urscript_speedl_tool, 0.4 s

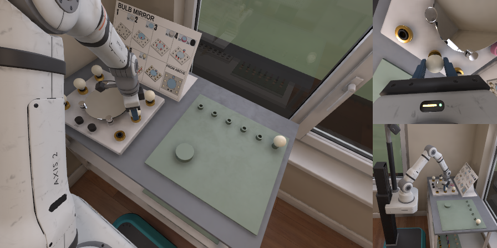R -150 598 453, 1 100 0, -27 0 96, 43. Base. Camera 671, 7 82 56, 100 -8 0

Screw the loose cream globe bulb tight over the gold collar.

speedl(in_tool([0.000, 0.000, 0.001, 0.01, 0.01, 2.07]), a=5)
rq_move(177)
set_base([0.000, 0.000, 0.000])
